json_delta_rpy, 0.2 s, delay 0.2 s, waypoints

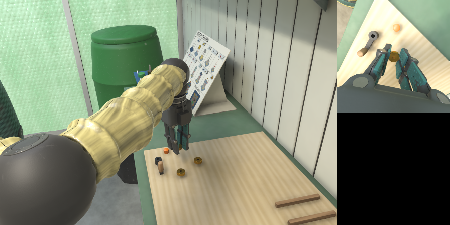R 673 -246 72, 1 1 -100, 97 23 1, 22. Base. Camera 445 -900 555, 26 84 -47, 94 -33 -6

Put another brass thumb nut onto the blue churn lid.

{"arm": {"position": {"x": 13.5, "y": 71.3, "z": 68.8}, "rotation": {"roll": -0.2, "pitch": 0.3, "yaw": 25.9}, "grip": 0.11}, "base": {"forward": -0.1, "left": 0.1, "turn_left": 0.0}}
